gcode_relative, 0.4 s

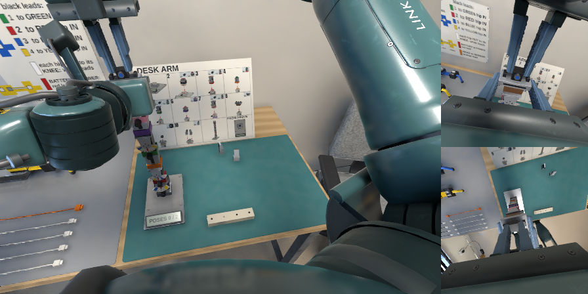R 495 -64 411, 0 -2 -100, -33 -95 2, 17. L 490 -63 374, 91 -32 -26, -32 -95 3, 57. Base. Head -30 45. Camera 100 -41 560, 61 -35 -71, -50 -87 0

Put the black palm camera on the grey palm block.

T1 G91 G1 X0.0 Y0.0 Z0.0 A0.1 B-0.1 C0.0 S31.9
T2 G91 G1 X0.0 Y0.0 Z0.0 A0.0 B0.0 C0.0 S47.2
